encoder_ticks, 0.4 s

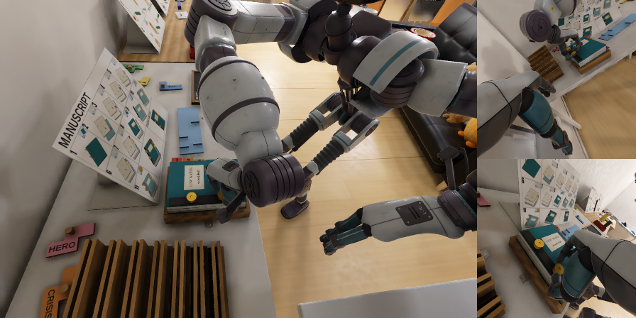R joints 140 -10 -105 77 -80 115 -12, 667 213 82, 0 -3 -100, 8 -100 3, 17, tips 24 32 133, 26 84 135, 9 54 93. L joints 97 116 -57 132 107 -49 -5, 475 479 156, 0 0 -100, -92 39 0, 119, tips 22 14 152, 30 -130 154, 6 -130 154. Torso joints 283. Base. Camera 820 481 614, -37 -52 -77, -86 50 8
3637,1930,855,2919,1139,3356,1909,17,24,32,133,26,84,135,9,54,93,3146,3371,1404,3549,3263,1487,1989,119,22,14,152,30,-130,154,6,-130,154,283,0,0,2048

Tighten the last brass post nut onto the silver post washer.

3628,2033,898,3149,830,3231,1504,17,24,32,133,26,84,135,9,54,93,3151,3370,1400,3549,3260,1485,1991,119,22,14,152,30,-130,154,6,-130,154,284,0,0,2048
